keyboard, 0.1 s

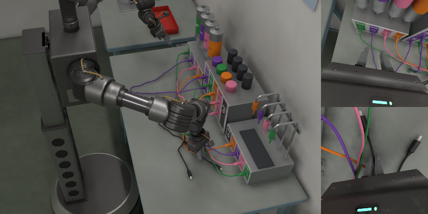R 180 1398 1085, 16 98 -13, -63 0 -78, 5. L 38 1201 1732, 56 82 13, 23 0 -97, 34. Base. Camera 1420, 0 70 71, 100 1 0

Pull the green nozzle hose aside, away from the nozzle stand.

R> a10 r3 w4 e1
